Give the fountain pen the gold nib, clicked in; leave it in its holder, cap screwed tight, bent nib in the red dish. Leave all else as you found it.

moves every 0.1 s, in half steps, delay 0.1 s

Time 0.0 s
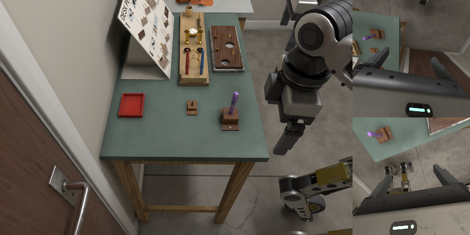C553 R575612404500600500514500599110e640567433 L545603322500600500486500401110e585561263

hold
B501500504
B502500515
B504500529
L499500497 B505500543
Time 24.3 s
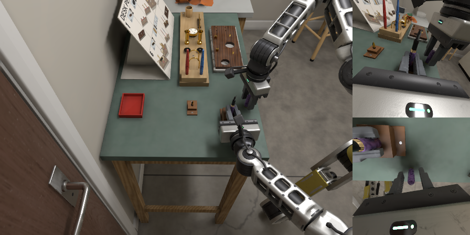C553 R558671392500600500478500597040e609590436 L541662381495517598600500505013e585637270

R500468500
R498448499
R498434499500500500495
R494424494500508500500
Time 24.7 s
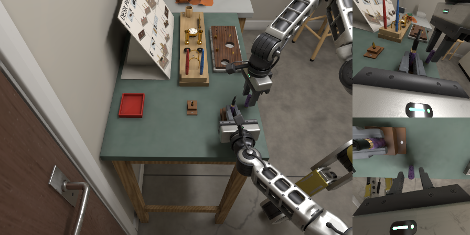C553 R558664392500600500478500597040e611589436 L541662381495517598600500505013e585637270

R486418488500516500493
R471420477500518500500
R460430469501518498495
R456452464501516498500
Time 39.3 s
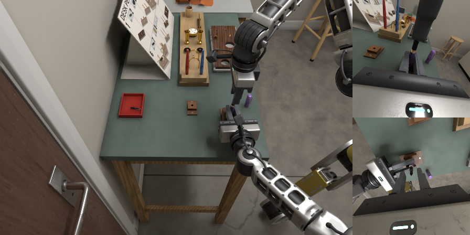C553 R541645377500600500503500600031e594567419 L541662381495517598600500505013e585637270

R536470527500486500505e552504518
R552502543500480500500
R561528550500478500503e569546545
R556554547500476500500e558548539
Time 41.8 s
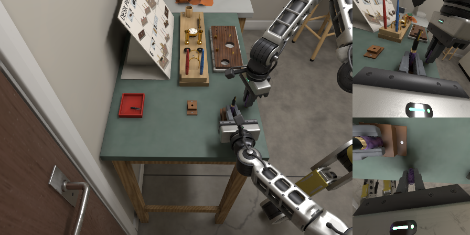C553 R558670392500600500474500597015e607580432 L541662381495517598600500505013e585637270

hold
hold
R500488500
R500472500
R497448496500504500500
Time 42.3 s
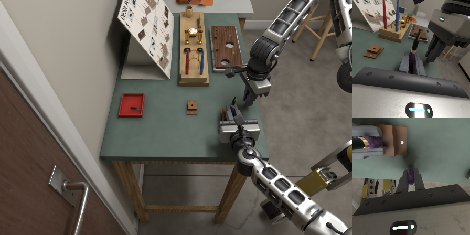C553 R558669392500600499474501597015e608580432 L541662381495517598600500505013e585637270

R494428494500510500500
R487416490501512498500
R479412484501512498500e500484491
R471416475500512500500e481484489
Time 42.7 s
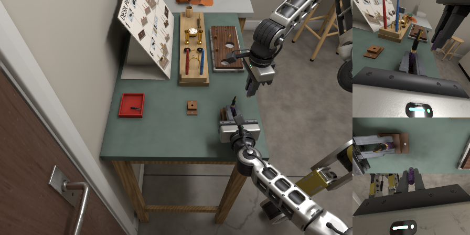C553 R556652390500600500481500598015e612577430 L541662381495517598600500505013e585637270

R461422467500512500500e465486489
R452434462500512500500e448482482
R448450457498512499500e440478476
R452480462498510499500
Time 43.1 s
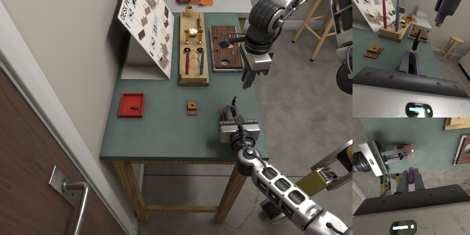C553 R547636383500600500490500599015e605573427 L541662381495517598600500505013e585637270

R464510471499508502500
R479528484499506502500
R492534493
R500530500
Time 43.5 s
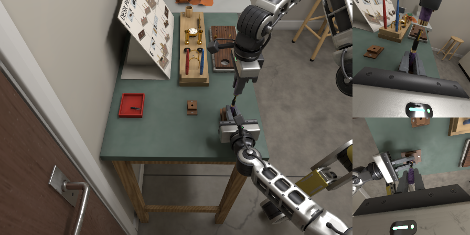C553 R541639377500600500495500600015e595571423 L541662381495517598600500505013e585637270

R502522501
hold
hold
R500500500
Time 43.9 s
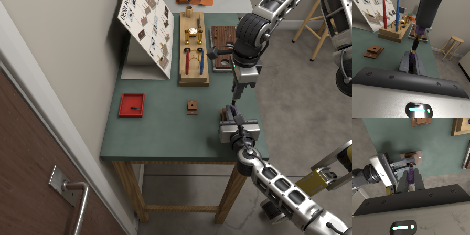C553 R541642377500600500495500600015e594572424 L541662381495517598600500505013e585637270

hold
R500502500
R500508500
R499514502
R499516502
R500514500
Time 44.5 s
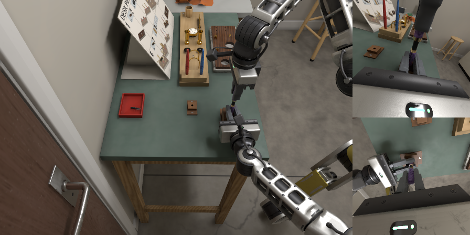C553 R541645377500600500495500600015e594573424 L541662381495517598600500505013e585637270

R501508498
hold
R500500500
hold
R500502500
R500510500
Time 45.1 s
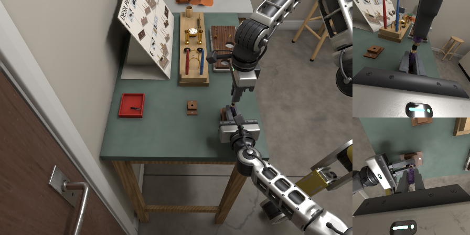C553 R541646377500600500495500600015e593574424 L541662381495517598600500505013e585637270

R500520500
R500520500e495500497
R500516500500504500500
R500508500500532500500
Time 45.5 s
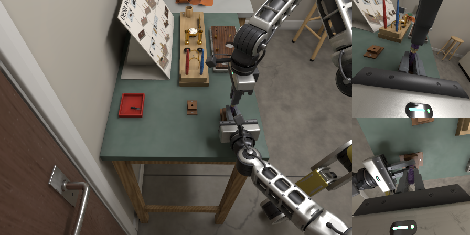C553 R541650377500600500496500600015e592574424 L541662381495517598600500505013e585637270

R500504500500564500500
R500504500500586500500e504464472
R500504500500596500500
R500504500500600500500e502474476
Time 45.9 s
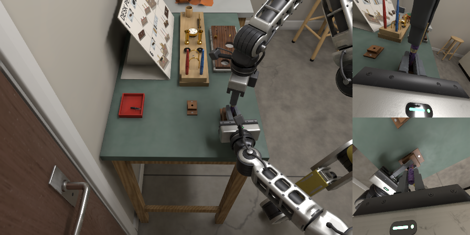C553 R541650377500600500544500590015e592569420 L541662381495517598600500505013e585637270

R500504500500602500500e501488489
R500504500500602500500e499498497
R500504500500600500500e498504503
R498504499500600500500e497506505
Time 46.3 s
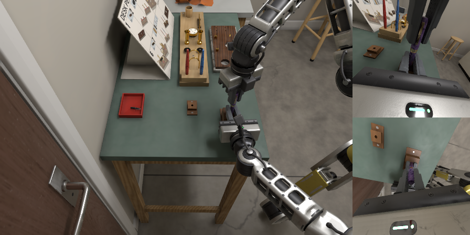C553 R541650377500600500594500535015e593566417 L541662381495517598600500505013e585637270

R498504499500600500500e498498499
R500504500500602500500e499498497
R500504500500602500500e499502502
R500504500500600500500e499502502
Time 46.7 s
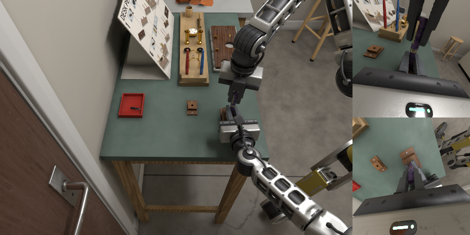C553 R541650377500600500592500462015e593566417 L541662381495517598600500505013e585637270

R498504499500600500500e497502501
R498504499500600500500e498500499
R498504499500600500500e498498499
R498504499500602500500e498500499
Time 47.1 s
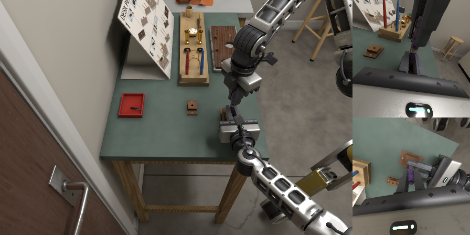C553 R541650377500600500542500409015e593566417 L541662381495517598600499505013e585637270

R498504499500602500500e498506503
R498504499500600500500e500500500
R498504499499596502500e498498499
R498504499499574502500
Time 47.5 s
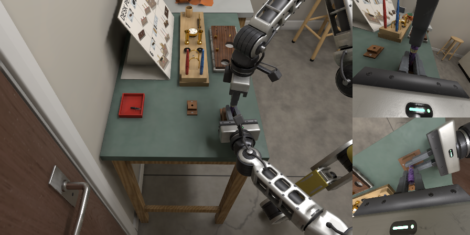C553 R541650377500600500469500405015e593566417 L541662381495518598600500505013e585637270

R498504499500546500515e499500502
R498504499500524500500
hold
hold
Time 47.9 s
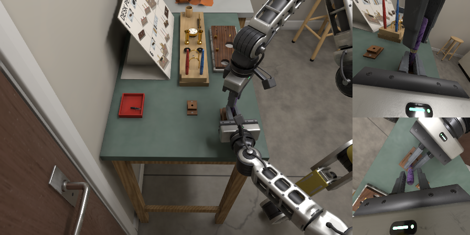C553 R541651377500600500441500419030e593565417 L541662381495517598600500505013e585637270

R502498501498494499500
R500500500498464499500
R500500500500432500500
R500500500500410500500
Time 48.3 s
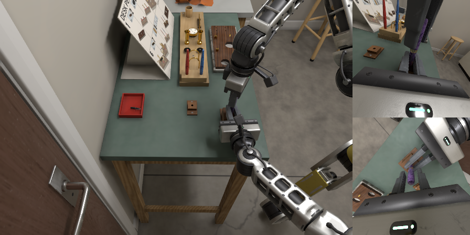C553 R541651377500600500457500410030e592567418 L541661381495517598600500505013e585637270

R500500500500400500500
R500500500499396502500
R500500500499394502500
R500500500500394500500
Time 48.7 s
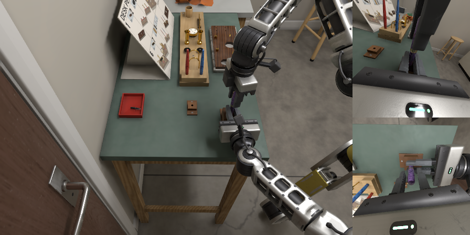C553 R541651377500600500531500405030e591576425 L541662381495517598600500505013e585637270

R500500500500396500500
R500500500500396500500
R500500500500394500500
R500500500500394500500e492530510
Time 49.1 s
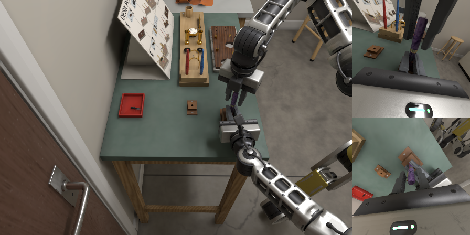C553 R541651377500600500590500456030e590585430 L541662381495517598600500505013e585637270

R500500500500396500500
R500500500500396500500
R500500500500394500500
R500500500500394500500
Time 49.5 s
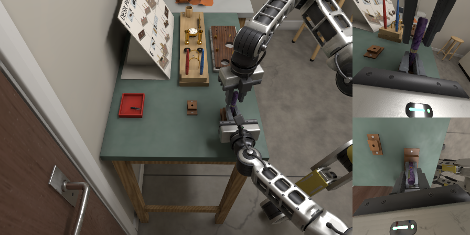C553 R541651377500600500594500533030e588592432 L541662381495517598600500505013e585637270

R500502500500400500500
R500500500500424500500
R500500500500452500500
R500500500500476500500
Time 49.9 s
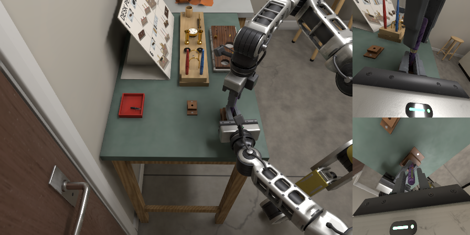C553 R541651377500600500555500583030e586598433 L541662381495517598600500505013e585637270

hold
hold
R500500500500502500470
hold
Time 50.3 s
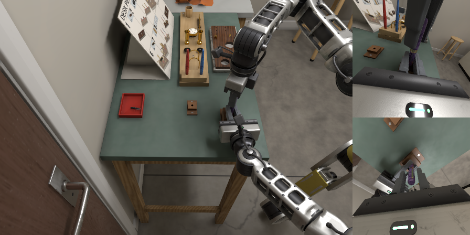C553 R541651377500600500550500587030e586599433 L541662381495517598600500505013e585637270

R500500500500500500500
hold
R500500500500506500500
R500500500500534500500
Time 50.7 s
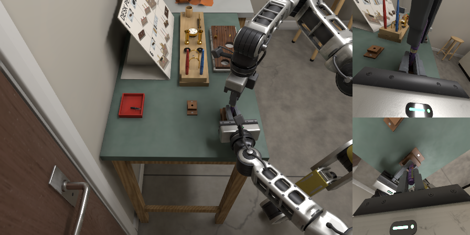C553 R541651377500600500550500586015e586599433 L541662381495517598600500505013e585637270

R500500500500566500500
R500500500500588500500e507470495
R500500500500600500500
R500500500500602500500
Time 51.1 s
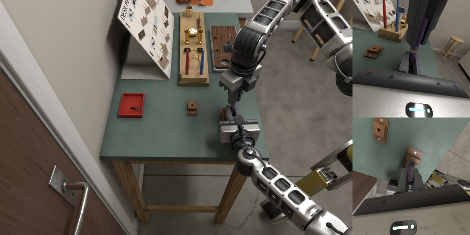C553 R541651377500600500587500549015e587595433 L541662381495517598600500505013e585637270

R500502500500602500500
R500500500500604500500
R500500500500604500500
R500500500500604500500e507460483
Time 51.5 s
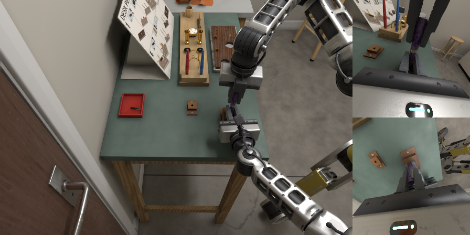C553 R541651377500600500596500474015e589589431 L541662381495518598600500505013e585637270

R500500500500604500500
R500500500500602500500
R500500500500602500500
R498500499500604500500
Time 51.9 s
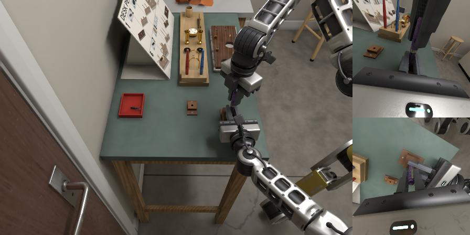C553 R541651377500600500550500414015e591580427 L541662381495518598600500505013e585637270

R498500499500604500500
R498500499500602500500
R500500500500602500500e506456469
R500500500500604500500
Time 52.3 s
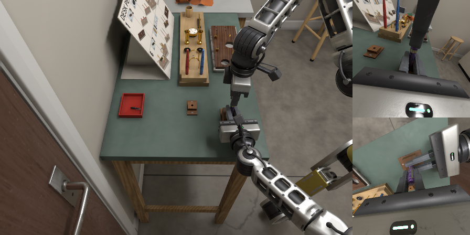C553 R541651377500600500475501403015e592572422 L541662381495518598600500505013e585637270

R500500500500604500500e504472477
R500500500500602500500e503490490
R500500500500602500500e501498498
R498500499500604500500e500504504
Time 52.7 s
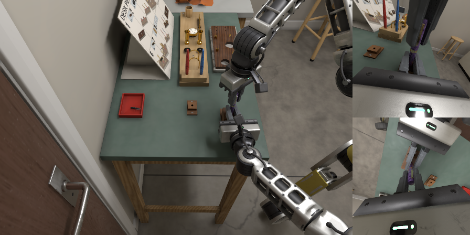C553 R541651377500600501414500449015e593565417 L541662381495518598600500505013e585637270

R498500499499600502500e500504504
R500500500497576501500e502506505
R500500500498546499515
R500500500500522500500
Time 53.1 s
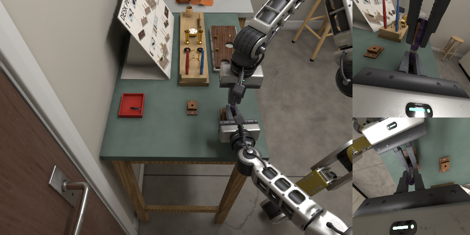C553 R541651377500600500401500510015e593566418 L541662381495518598600500505013e585637270

hold
R500500500
hold
hold
hold
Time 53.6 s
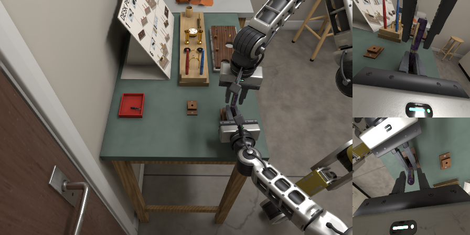C553 R541651377500600500401500516030e593565417 L541662381495517598600500505013e585637270

R500500500500464500500
R500500500500426500500
R500500500498404499500
R500500500500394500500
